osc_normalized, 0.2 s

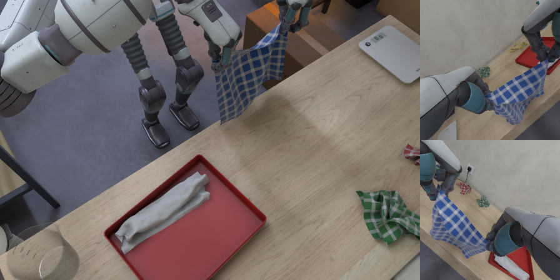R 588 -103 1131, 0 1 -100, 98 18 0, 0, tips 18 52 153, 30 62 155, 4 60 154. L 591 103 1131, 0 -1 -100, -99 16 0, 0, tips 18 -54 153, 31 -63 155, 6 -64 156. Base. Camera 1067 -472 1790, -41 29 -87, 58 81 0

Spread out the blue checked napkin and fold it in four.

[-0.177, -0.015, -0.067, 0.000, 0.000, 0.000, 1.00, 0.000, 0.000, 0.000, 0.000, 0.000, 0.000, 0.000, 0.000, 0.000, -0.178, 0.006, -0.069, 0.000, 0.000, 0.000, 1.00, 0.000, 0.000, 0.000, 0.000, 0.000, 0.000, 0.000, 0.000, 0.000, 0.000, 0.000, 0.000]
